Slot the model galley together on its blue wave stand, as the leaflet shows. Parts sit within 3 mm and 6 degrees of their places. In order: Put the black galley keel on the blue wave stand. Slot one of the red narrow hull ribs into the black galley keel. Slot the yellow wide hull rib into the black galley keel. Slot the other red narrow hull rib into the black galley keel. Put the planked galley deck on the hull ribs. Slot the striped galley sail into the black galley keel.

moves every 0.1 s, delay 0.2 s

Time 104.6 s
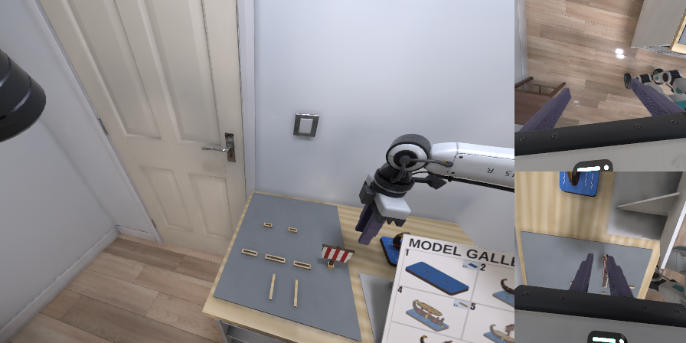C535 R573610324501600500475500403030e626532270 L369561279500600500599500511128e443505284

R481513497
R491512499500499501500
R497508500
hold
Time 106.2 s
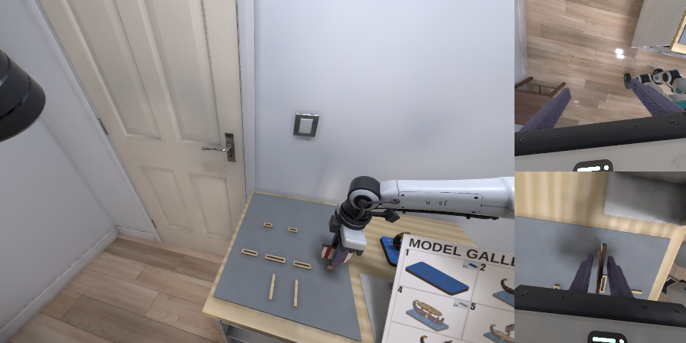C535 R561635322500600500475500403030e618539282 L369561279500600500599500511128e443505284

hold
R500500500500500500471
hold
hold
hold
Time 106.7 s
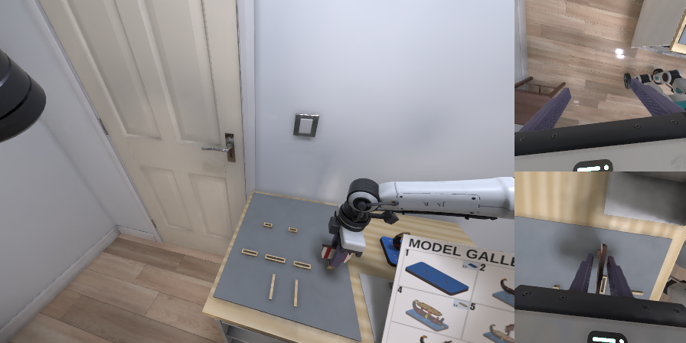C535 R561636322500600500475500403030e617538282 L369561279500600500599500511128e443505284

hold
hold
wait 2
R500493500
R500485500
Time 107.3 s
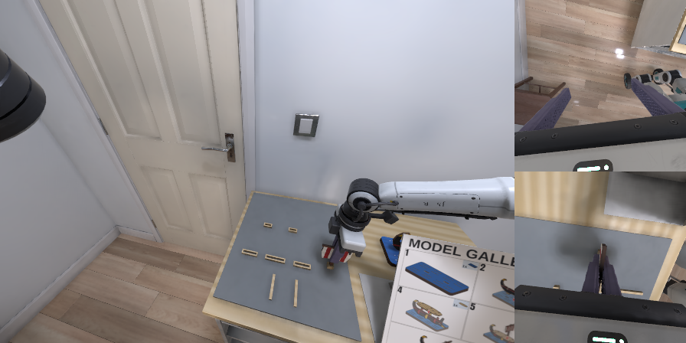C535 R561636322500600500475500403006e617538283 L369561279500600500599500511128e443505284

R500478500
R501474501500501500500
R508474503500504500500
R515475507499508500500
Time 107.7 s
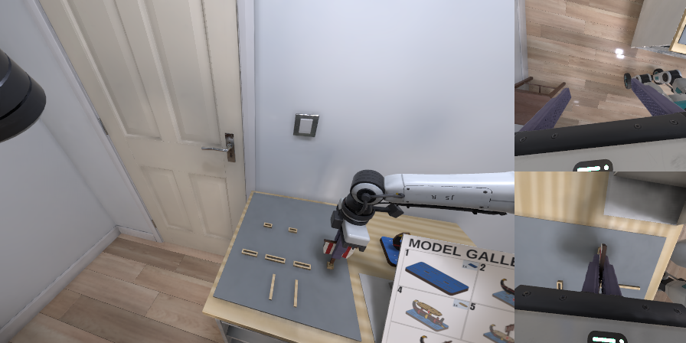C535 R561629322500600500475500403006e618537281 L369561279500600500599500511128e443505284

R524478509499512500500
R530482509499516500500
R534485507499517500500
R536488506499517500500
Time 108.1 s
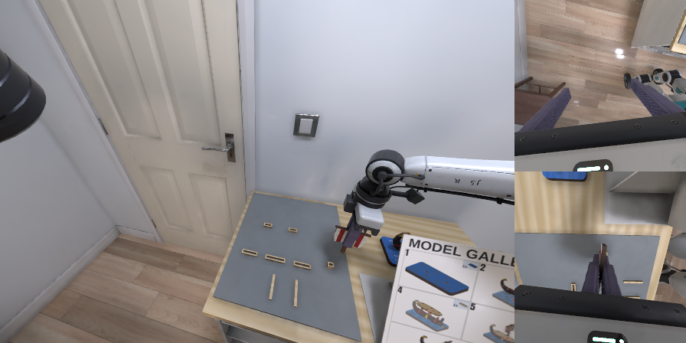C535 R570618325499600499461499408006e622534276 L369561279500600500599500511128e443505284

R537490505499518500500e510499484
R537491503499518500500e510499483
R537492502500517500500
R537494502500517500500
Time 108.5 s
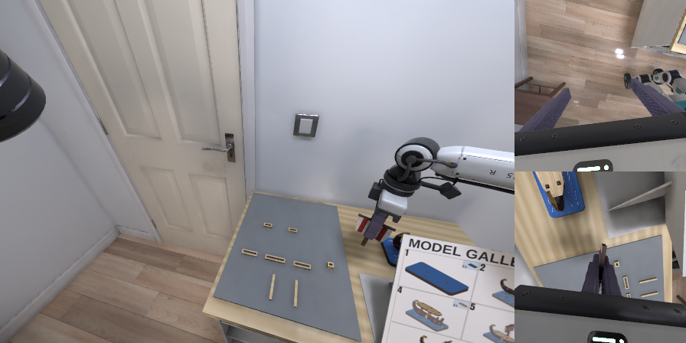C535 R586613328498600498437497422006e627534268 L369561279500600500599500511128e443505284

R538494501499518500500
R538495500499518500500
R538496500499517500500
R538497500500517500500
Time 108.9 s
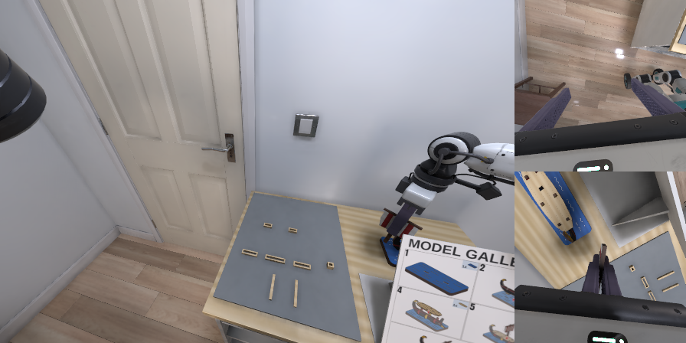C535 R602610328496600498418496443006e632536261 L369561279500600500599500511128e443505284

R538498499500518500500
R538498499500517501500
R538499498499517501500
R538501498499518500500
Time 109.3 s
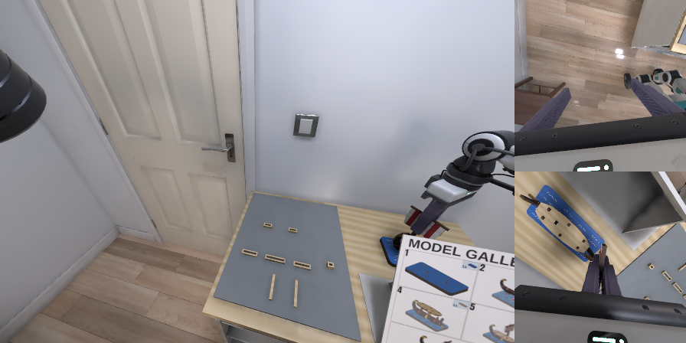C535 R619609328495600499406495467006e634538255 L369561279500600500599500511128e443505284

R538502499500518500500
R537502499500517500500
R536505499500517500500
R534508499500517500500
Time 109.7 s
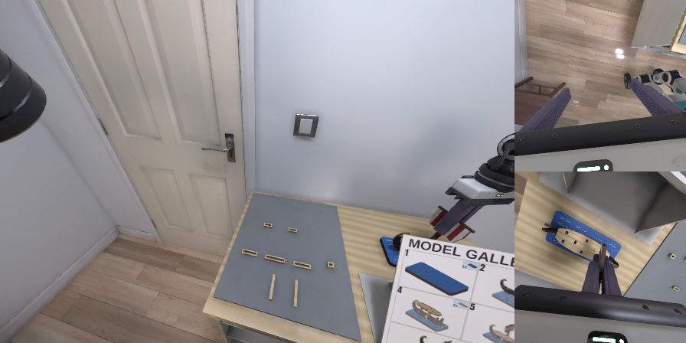C535 R637609327493600499400493494006e635539253 L369561279500600500599500511128e443505284

R527510500500515500500
R519512501500513500500e498499504
R511512501501510499500e499498502
R505509501501506499500
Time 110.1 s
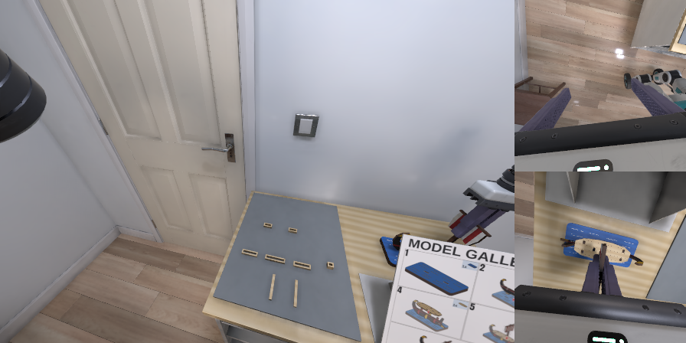C535 R650613327491600501402491518006e634540254 L369561279500600500599500511128e443505284

R501504500
hold
R500500500
hold
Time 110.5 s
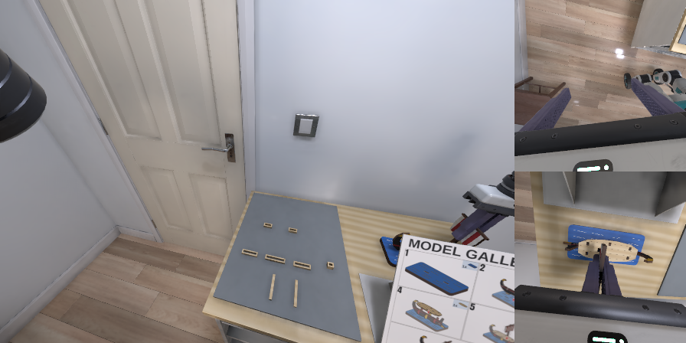C535 R652616327492600502404492526006e634540254 L369561279500600500599500511128e443505284

R500501500
R500503500
R500504500
R500505500
R500506500
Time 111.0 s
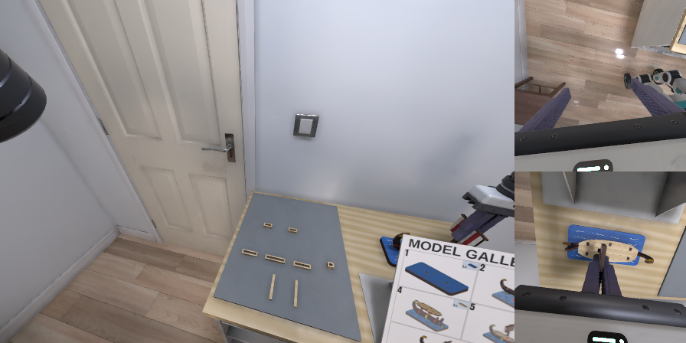C535 R652617327492600502404492525006e634540255 L369561279500600500599500511128e443505284

R500506500
R500505500
R500505501
R500505501
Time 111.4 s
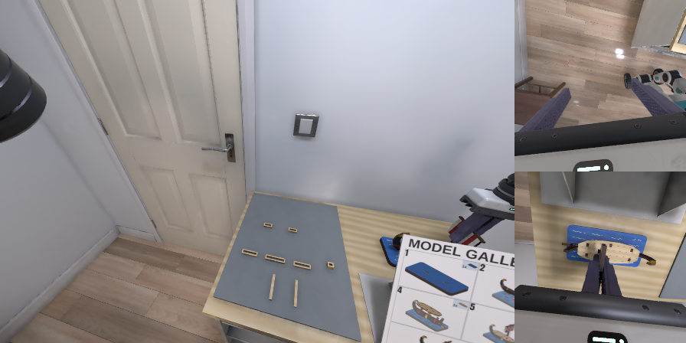C535 R652620327492600502404492525006e634540255 L369561279500600500599500511128e443505284

R500505500
R501505500
R502503500
R502501499
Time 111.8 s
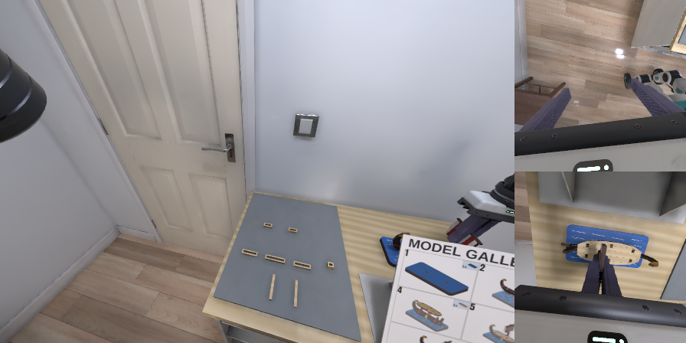C535 R652622327492600502404492525006e634541255 L369561279500600500599500511128e443505284

R503501499
R504502499499500500500
R501502500499500499500
R498501501499500497500
